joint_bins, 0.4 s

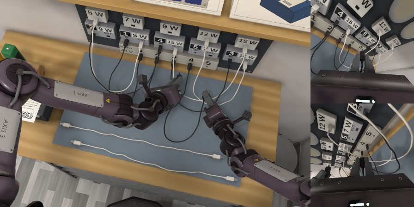R joints 59 44 -122 79 41 -9 -36, 603 -164 169, 83 47 -30, -2 -51 -86, 13. L joints 83 18 -127 93 7 -50 -25, 596 -51 258, 83 -34 -45, 3 -77 63, 13. Torso joints 919. Base. Camera 149 -69 1202, 35 7 -93, 21 -98 0

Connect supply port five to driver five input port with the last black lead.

130 125 123 121 132 135 135 0 128 125 130 124 129 133 128 0 128 128 128 128
